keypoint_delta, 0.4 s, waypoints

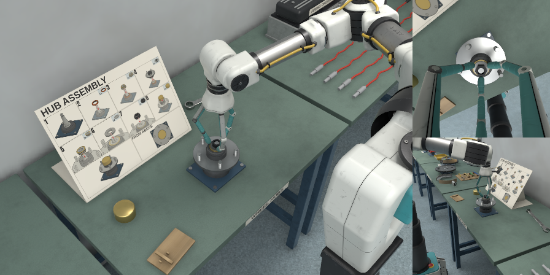R 30 922 873, 0 100 0, 96 0 -27, 32, tips 0 -23 200, 19 11 199, -19 11 199. Base. Camera 1043, 0 72 70, 100 0 0

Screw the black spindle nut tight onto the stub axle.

R500500500507500497492500503t500505500i496498501m504498501
